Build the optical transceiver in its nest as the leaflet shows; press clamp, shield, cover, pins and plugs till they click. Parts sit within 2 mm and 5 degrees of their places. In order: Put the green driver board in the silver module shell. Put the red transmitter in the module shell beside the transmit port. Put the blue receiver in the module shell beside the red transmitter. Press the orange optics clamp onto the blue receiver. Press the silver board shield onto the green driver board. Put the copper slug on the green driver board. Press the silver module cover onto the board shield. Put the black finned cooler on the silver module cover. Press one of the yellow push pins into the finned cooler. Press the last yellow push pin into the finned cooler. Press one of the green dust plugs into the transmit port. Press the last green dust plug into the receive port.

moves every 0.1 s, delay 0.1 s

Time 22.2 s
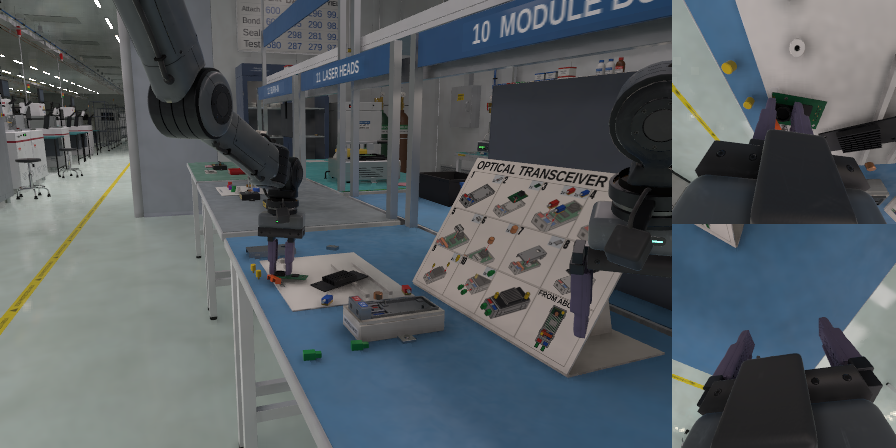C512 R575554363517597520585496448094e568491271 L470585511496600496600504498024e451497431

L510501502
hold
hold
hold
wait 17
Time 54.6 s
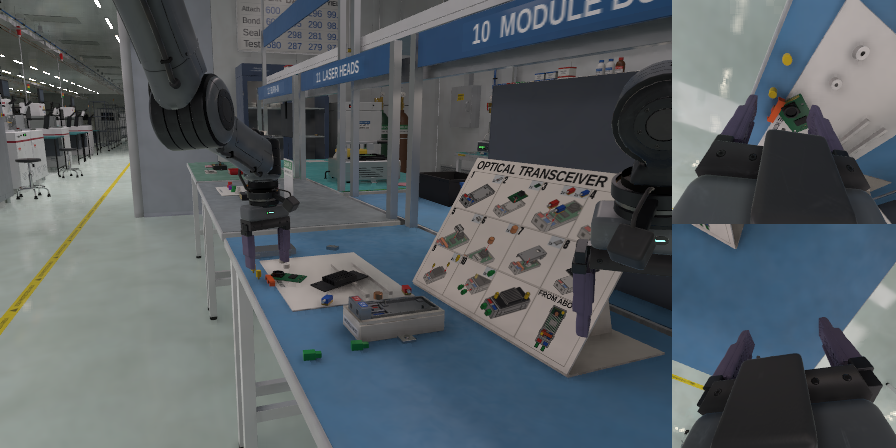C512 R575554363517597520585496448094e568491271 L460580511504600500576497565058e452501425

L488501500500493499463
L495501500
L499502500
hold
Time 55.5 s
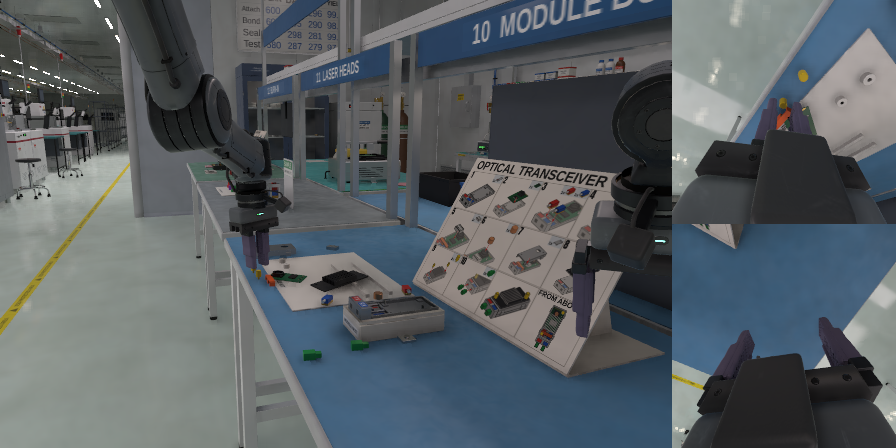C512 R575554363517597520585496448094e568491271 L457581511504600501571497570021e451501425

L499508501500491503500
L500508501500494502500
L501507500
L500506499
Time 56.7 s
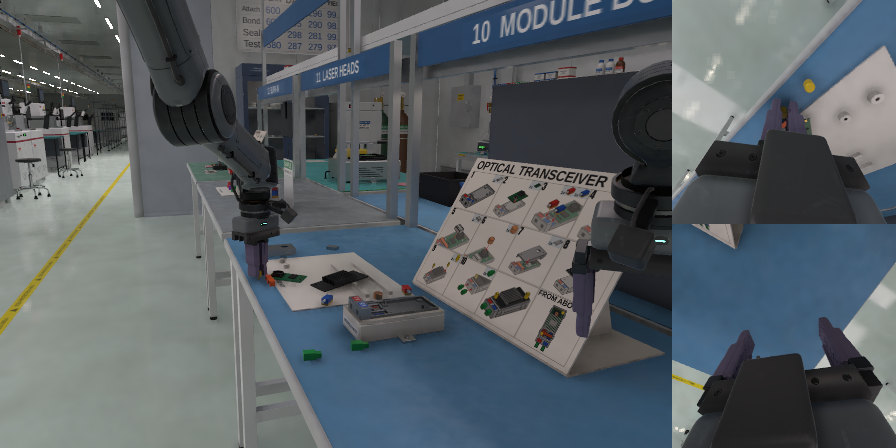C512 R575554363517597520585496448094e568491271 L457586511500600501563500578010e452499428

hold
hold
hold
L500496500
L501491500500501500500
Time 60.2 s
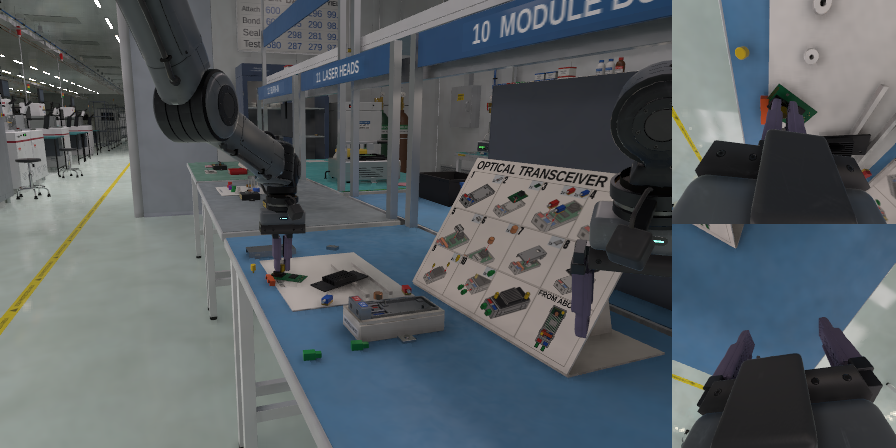C512 R575554363517597520585496448094e568491271 L471583512498600499597502524010e453498429

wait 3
L502501501501501498500
L501502500
L500502500
L499503499500500499500
hold
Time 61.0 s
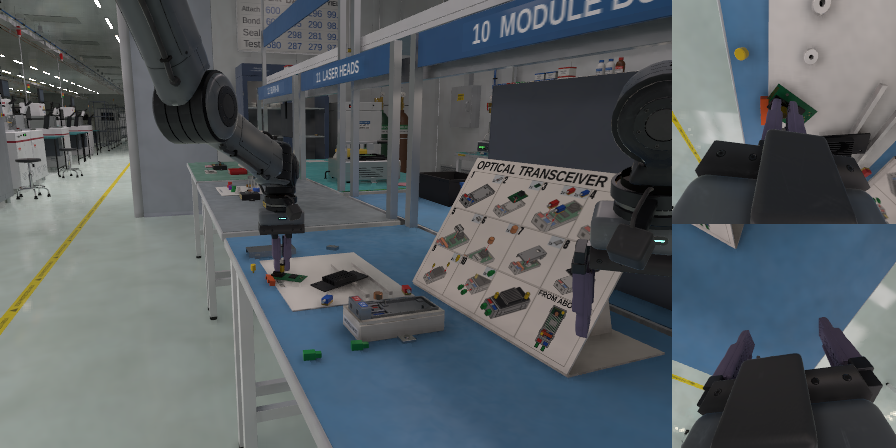C512 R575554363517597520585496448094e568491271 L470583512500600499597501523010e452499428

hold
hold
hold
L499503499
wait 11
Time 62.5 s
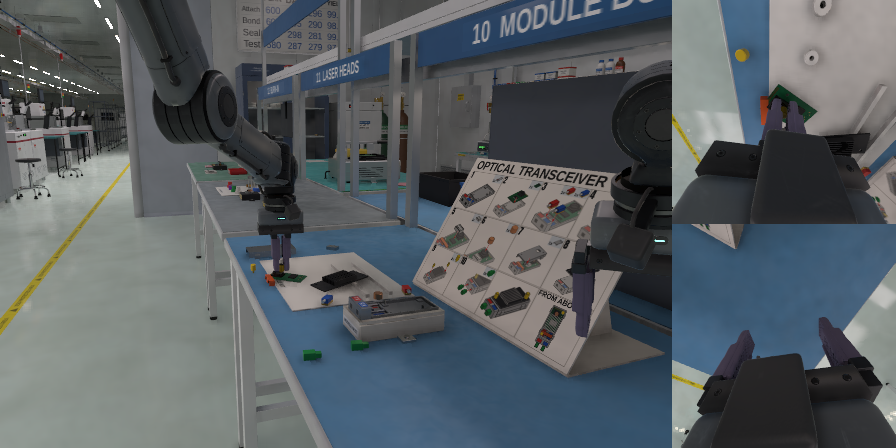C512 R575554363517597520585496448094e568491271 L470583512500600500597500523010e452499428

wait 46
L500497498
L499490498500498500500
L496482500500489500500
L491479500500480500500
L484484499500476500500
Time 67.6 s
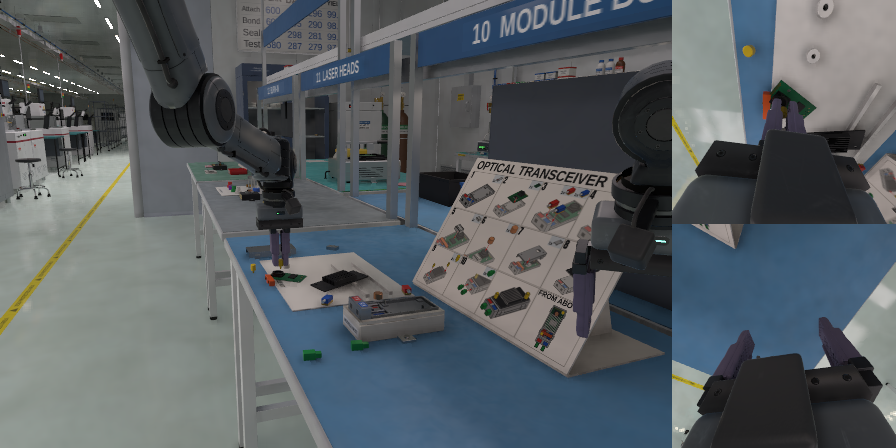C512 R575554363517597520585496448094e568491271 L469578511500600500594500534010e452501425

L480491498500476500500
L481495498500482501500
L486497499500489501500
L493498499500495500500
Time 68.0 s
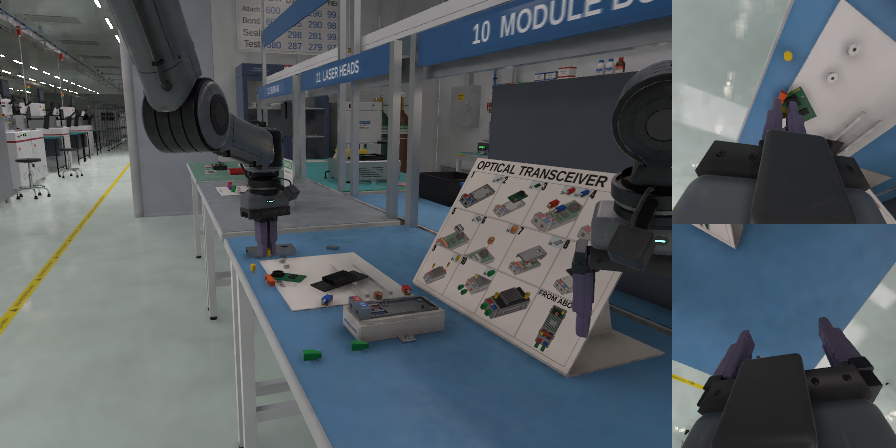C512 R575554363517597520585496448094e568491271 L461574511500600500579500561010e450502423

hold
hold
hold
hold
B503504491
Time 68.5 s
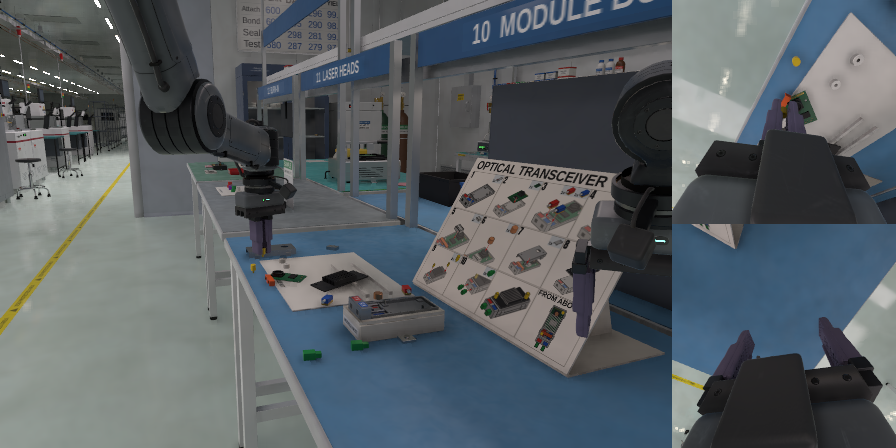C512 R575554363517597520585496448094e568491271 L460573510500600500577500563010e449502423

B508511475
B514518458
B518523445
B521527438
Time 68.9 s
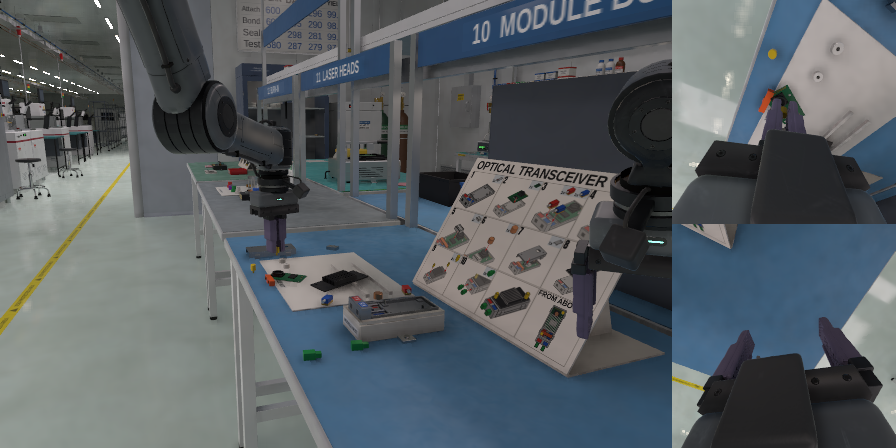C512 R574554361519597518580496441094e556491270 L473573519500600500583500556010e456502435

B522528436
B520526439
B517522446
B513517459
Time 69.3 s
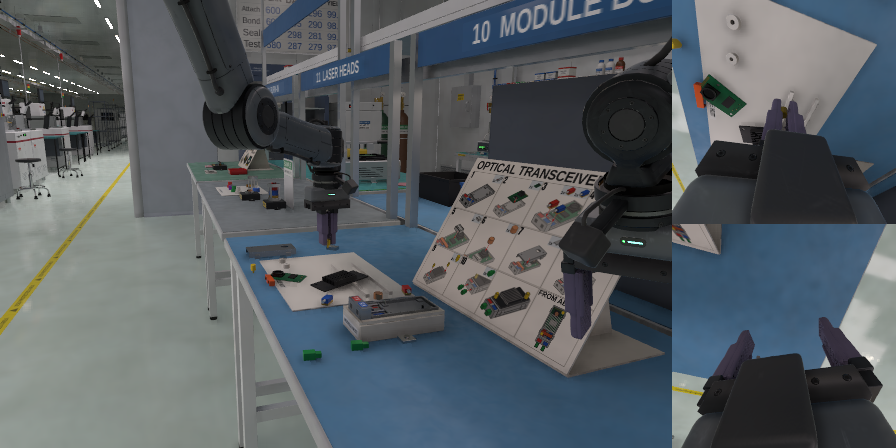C512 R572554359522597515568496426094e537491273 L502573533500600500592500539010e469502453

L500501499 B506510477
hold
hold
hold
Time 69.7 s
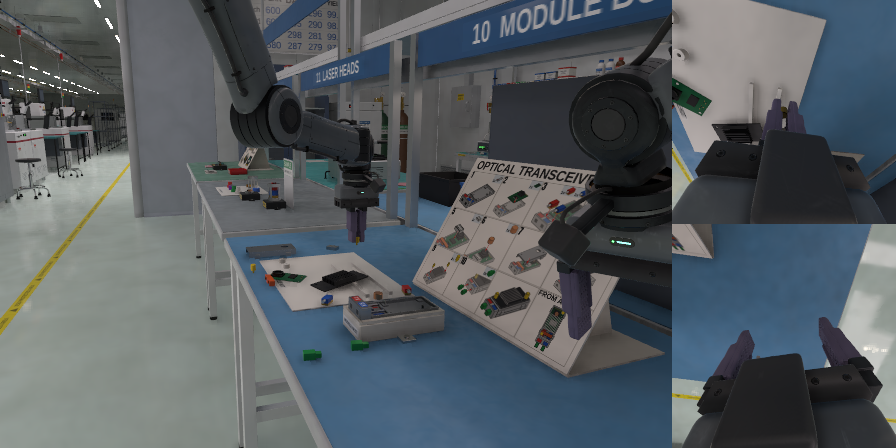C512 R571554358523597513563496422094e532491273 L511573535500600500594500533010e472502456

hold
hold
hold
hold
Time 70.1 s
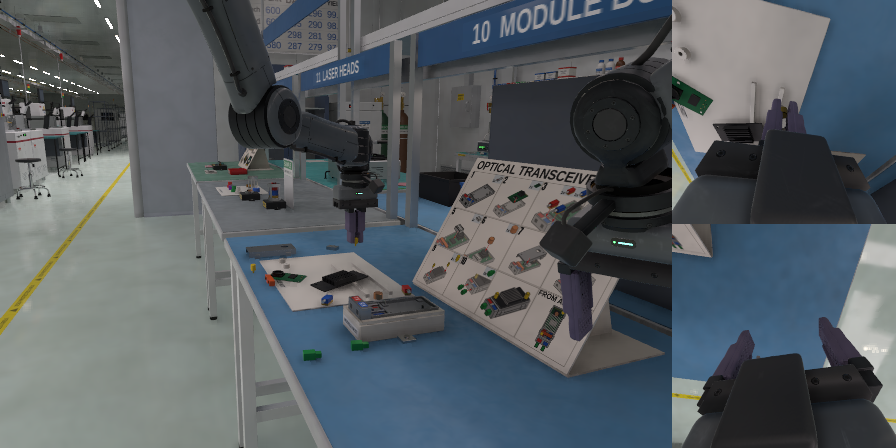C512 R571554357523597513563496423094e532491273 L511573535500600500594500534010e472502456

L495500501
L487500502
L476500503
L466500505
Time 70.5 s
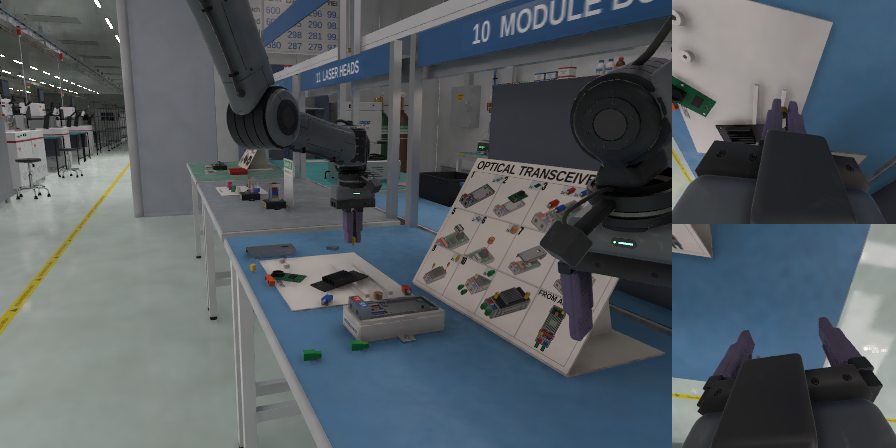C512 R571554357523597513563496422094e532491273 L507573535500600500594500533010e469503455

L458500507
L453500507
L450500507
L451501507
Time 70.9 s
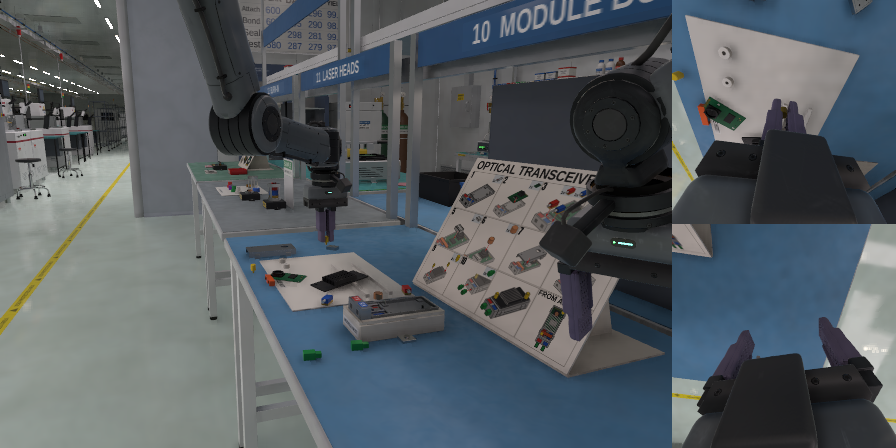C512 R571554357523597513563496422094e532491273 L488573538500600500594500534010e462505453

L456503507
L462506506
L474511504
L485516502
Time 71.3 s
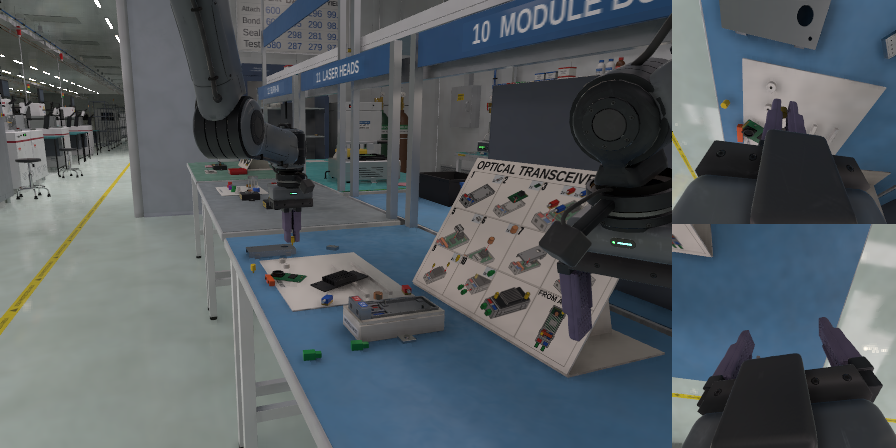C512 R571554357523597513563496422094e532491273 L472575540501600500594500534010e458506452

L494515500
L498510500
L500505501
L500503501
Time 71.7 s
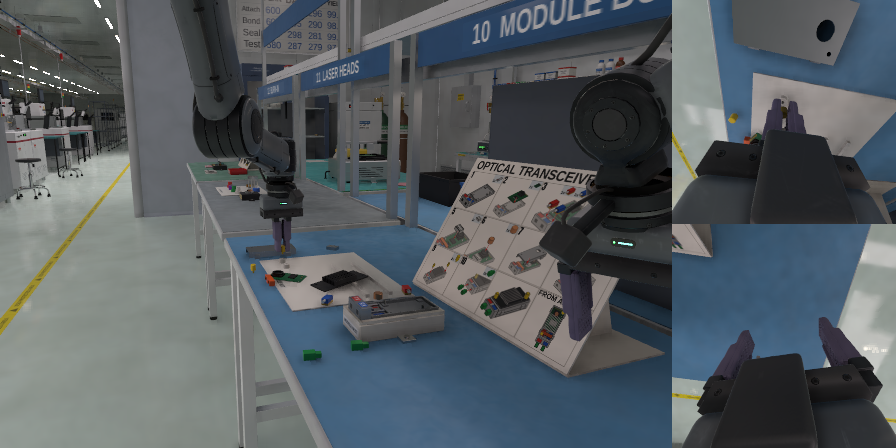C512 R571554357523597513563496422094e532491273 L467581541500600500594500534010e458506454

hold
hold
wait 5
L501500499
hold
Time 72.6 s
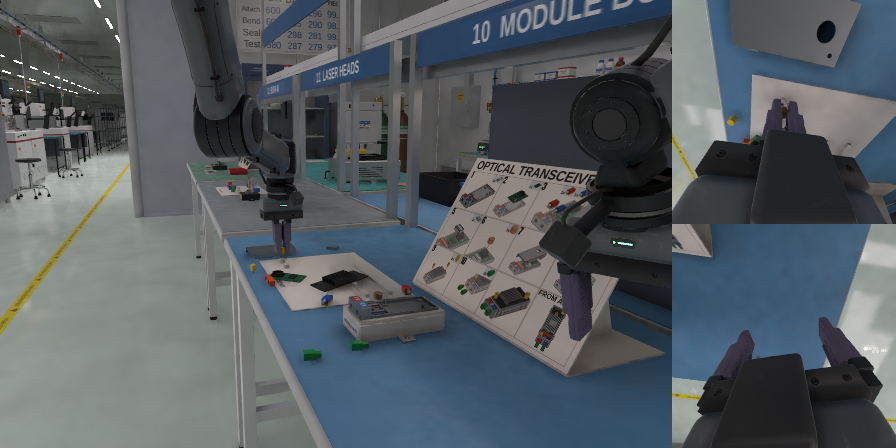C512 R571554358523597513563496422094e532491273 L467581541500600500594500533010e458506454

hold
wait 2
L499501500
L498502500
L498503500
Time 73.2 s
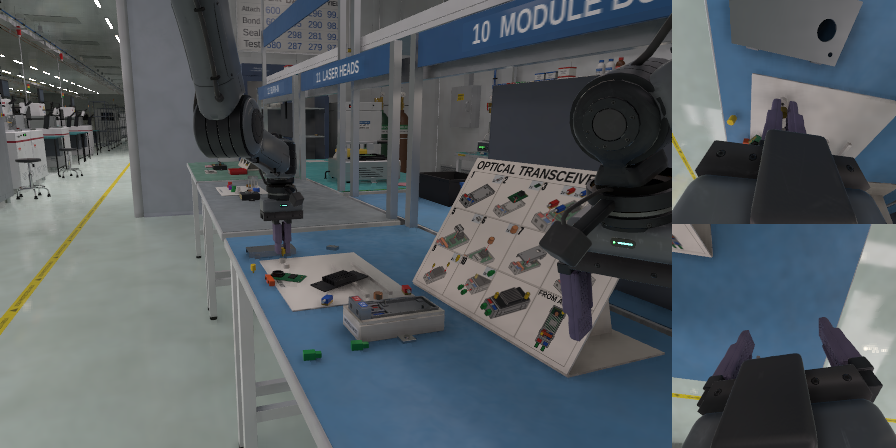C512 R571554357523597513563496422094e532491273 L467582541500600500594500533010e458506454

hold
L500503500
L500504500
L500505499
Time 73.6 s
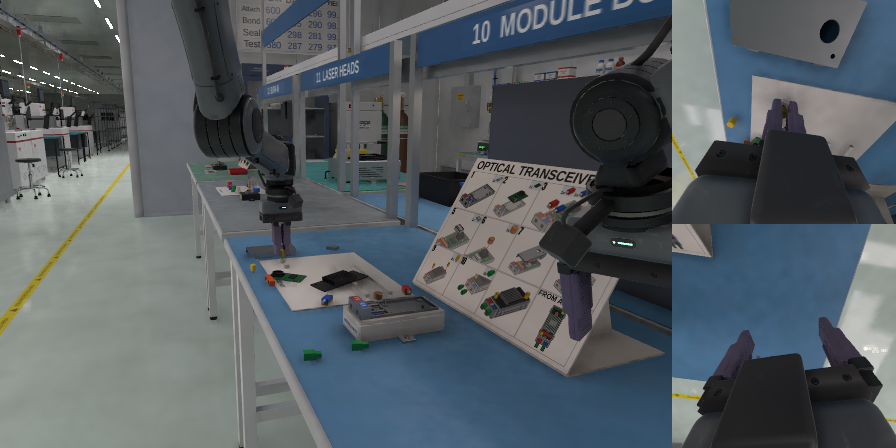C512 R571554357523597513563496422094e532491273 L467583541500600500594500533010e458505454

L500504500
hold
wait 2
L500500499500501500510
hold
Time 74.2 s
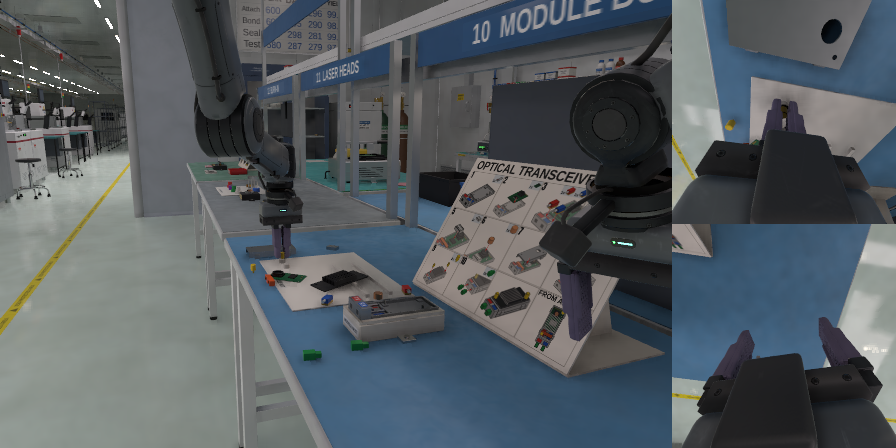C512 R571554357523597513563496422094e532491273 L467584541500600500594500533010e458505454

hold
hold
hold
L500500501
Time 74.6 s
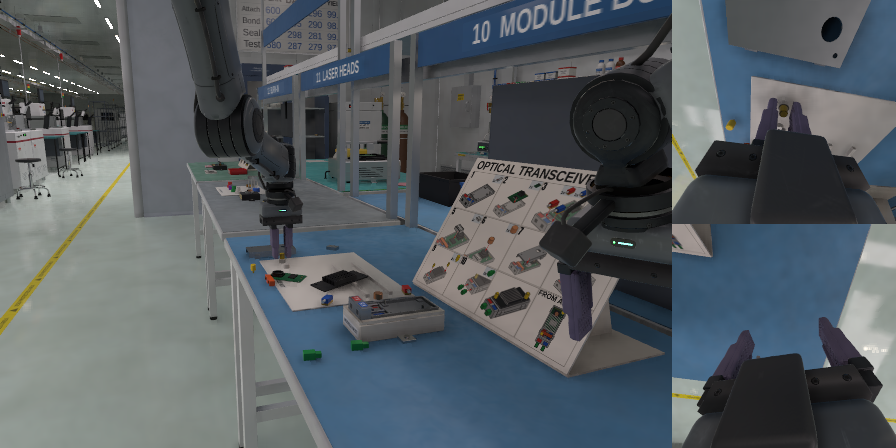C512 R571554357523597513563496422094e532491273 L467584541500600500595500533020e458505454

hold
hold
hold
L500493500
L500485499
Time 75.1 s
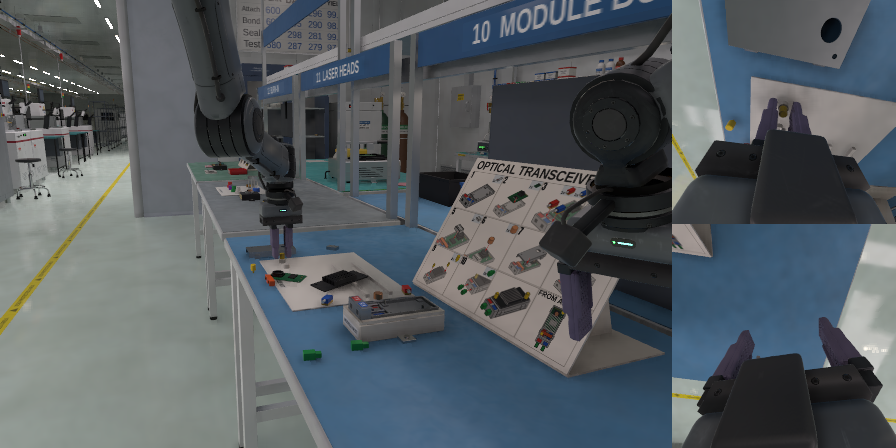C512 R571554357523597513563496422094e532491273 L467584541500600500595500533020e458506454

L501473493500505501500
L501466484499512502500
L501472468499518502500
L503484454499523502518
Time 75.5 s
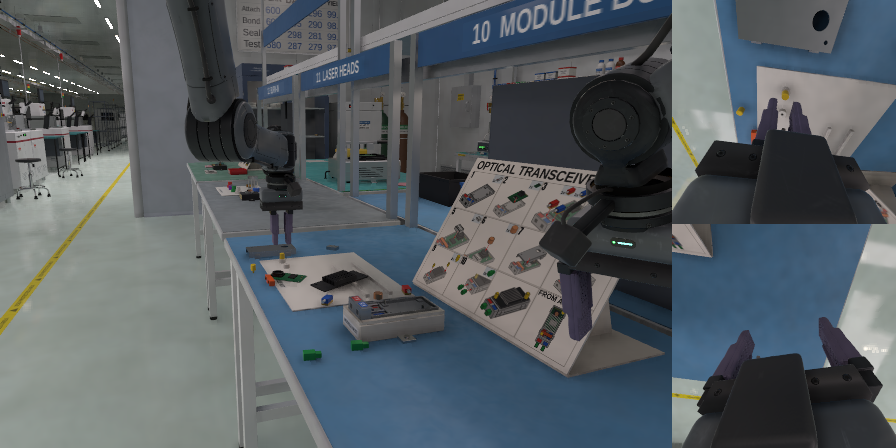C512 R571554358523597513563496422094e532491273 L467572536498600500598502521020e453509445

L503499446498525503500
L503509450498523503500
L502519463498519502500
L501525477499514501500
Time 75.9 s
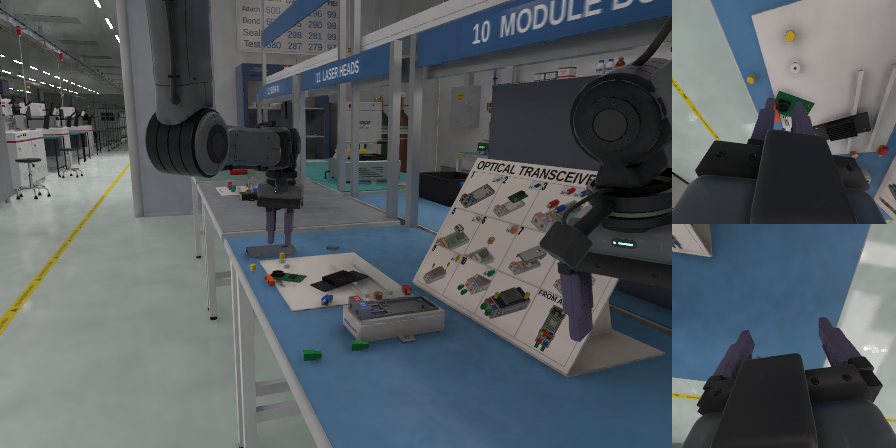C512 R571554357523597513563496422094e532491273 L469571517495600500599505490034e447511430

L501522490499507501500
L500515497499503501500
L500507501500501500500
L500502500
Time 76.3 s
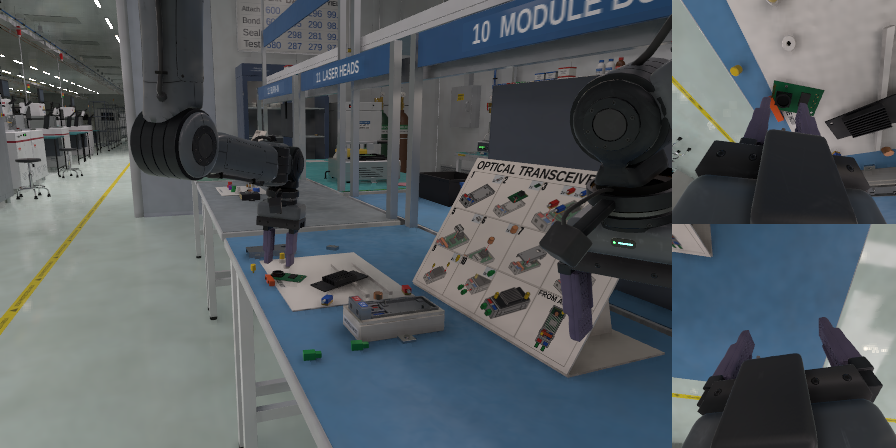C512 R571554358523597513563496422094e532491273 L469580511493600499597507476038e445511426

L500501499
hold
hold
hold
L499502500
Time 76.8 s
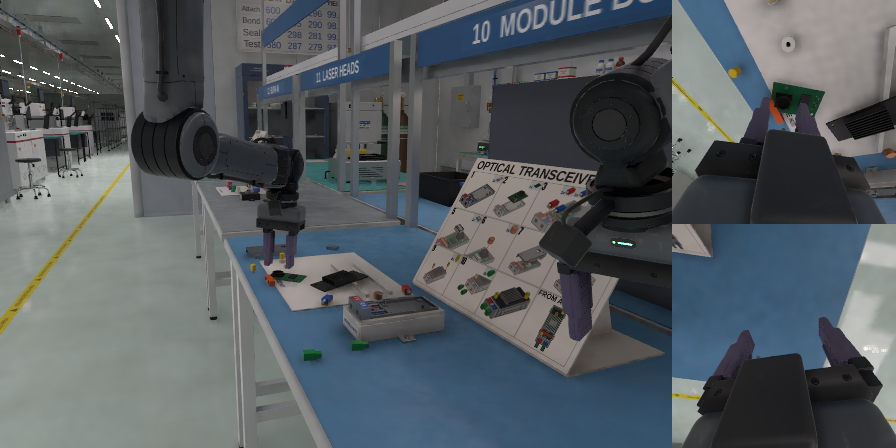C512 R571554357523597513563496422094e532491273 L469581511493600499597507476038e445511426

L499506500500500499500
L499509500
L499510500
L499509500
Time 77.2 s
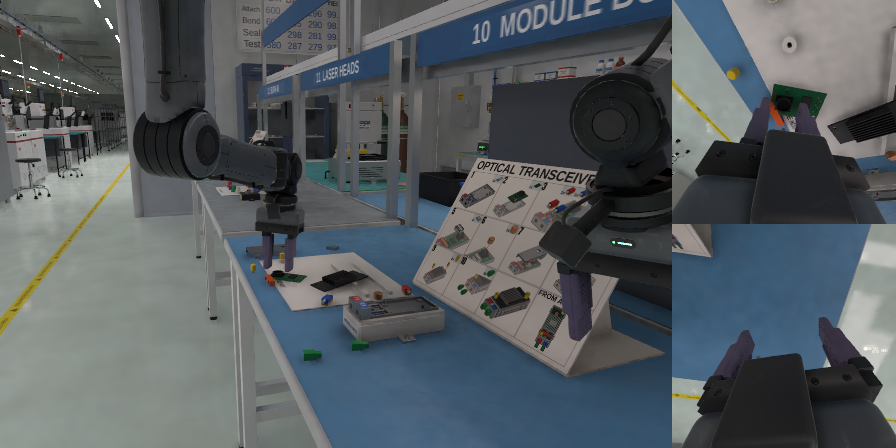C512 R571554357523597513563496422094e532491273 L469583510494600499597506476038e446511426

L499505501
L500502501
L500501500
hold
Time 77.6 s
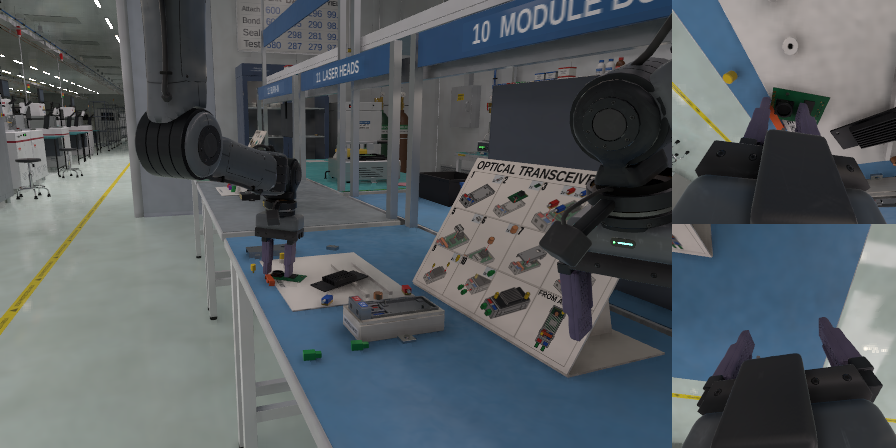C512 R571554357523597513563496422094e532491273 L468586511494600499597506476038e446511426

L500501499500500500462
hold
hold
hold
hold
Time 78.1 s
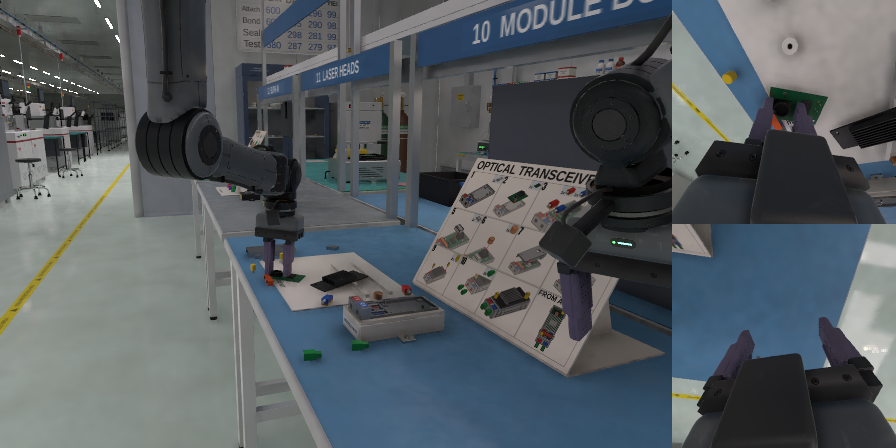C512 R571554358523597513563496422094e532491273 L468586511494600499597505476024e447511426

hold
hold
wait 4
L500494500
L501488501500499500500
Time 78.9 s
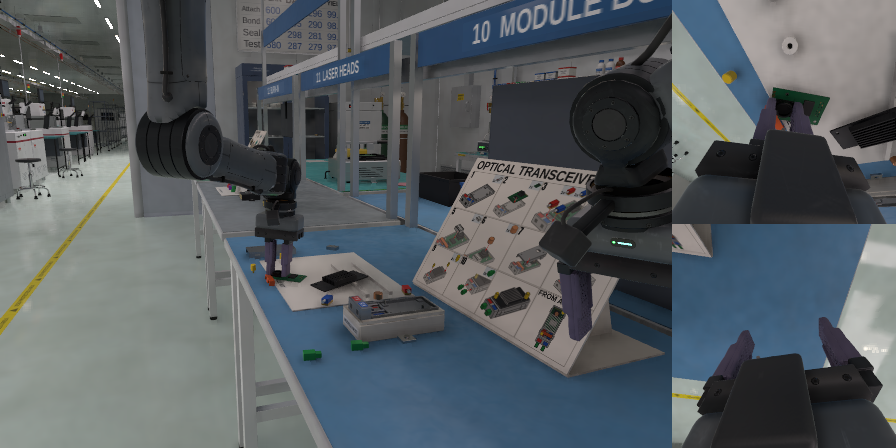C512 R571554358523597513563496422094e532491273 L468585510494600499597505476024e447511426

L510487506501491500500
L520489511501482499500
L526493513501476499500
L525498513501474499500
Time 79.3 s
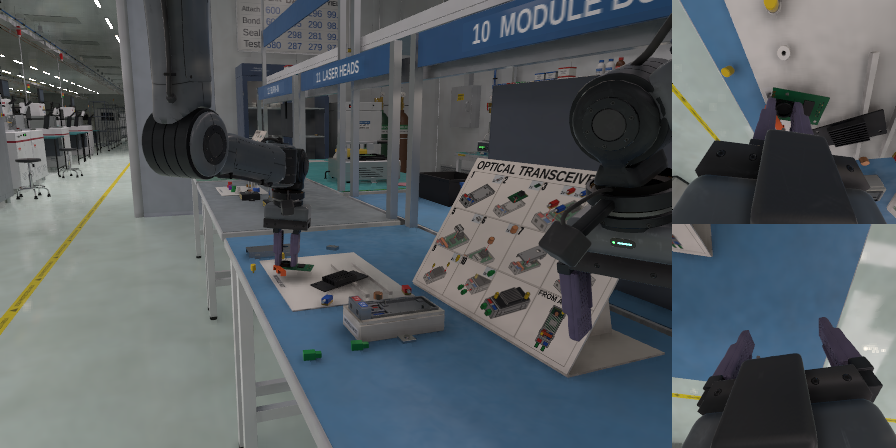C512 R571554358523597513563496422094e532491273 L476580514495600499600505500024e450511430

L523500511501473499500
L522500511502473499500
L522500511502473499500
L521499511501473499500
